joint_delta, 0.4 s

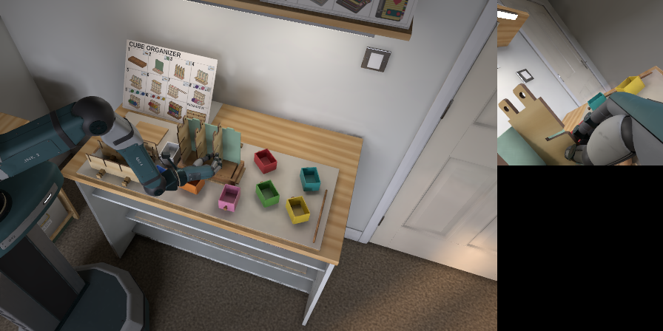R joints -49 71 99 -73 83, 471 524 136, 7 98 -17, 100 -6 2, 0, tips 16 39 124, 21 54 126, 5 54 126. Torso joints 758. Base. Camera 845 -260 1108, -19 62 -76, 94 33 3

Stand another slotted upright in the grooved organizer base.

R499516487497500499t502512496i499492497m500496498 B500500500
